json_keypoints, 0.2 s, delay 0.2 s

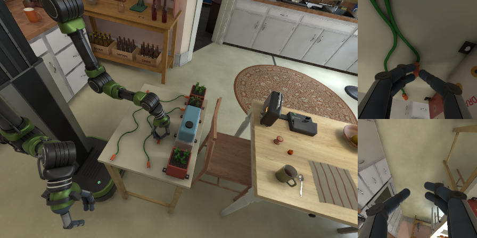R 462 -409 192, 36 -17 -92, -12 96 -23, 29, tips 0 -23 146, 12 22 147, -12 22 147. L 576 61 39, 2 -27 -96, 99 17 -3, 5, tips 0 11 143, 12 -11 145, -12 -11 145. Base. Camera 723 -452 877, -7 63 -77, 96 25 12
{"right": {"points": [419.1, -388.0, 301.8, 464.9, -432.5, 197.3, 458.8, -385.5, 186.0], "thumb": [0.0, -23.5, 145.7], "index": [11.5, 22.3, 146.5], "middle": [-11.5, 22.3, 146.6]}, "left": {"points": [573.7, 92.7, 155.1, 588.4, 62.9, 39.1, 563.9, 58.7, 39.7], "thumb": [0.0, 10.8, 143.3], "index": [11.5, -10.9, 145.3], "middle": [-11.5, -11.1, 145.4]}, "base": [0.0, 0.0, 0.000]}

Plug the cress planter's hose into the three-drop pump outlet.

{"right": {"points": [418.7, -388.1, 301.8, 464.5, -432.5, 197.3, 458.4, -385.5, 186.1], "thumb": [0.0, -24.0, 145.6], "index": [11.5, 22.0, 146.4], "middle": [-11.5, 22.7, 146.5]}, "left": {"points": [558.8, 106.9, 190.0, 581.6, 81.9, 74.4, 563.3, 71.9, 74.9], "thumb": [0.0, 9.1, 145.5], "index": [11.5, -7.4, 146.6], "middle": [-11.5, -7.6, 146.7]}, "base": [-0.1, -0.1, 0.000]}
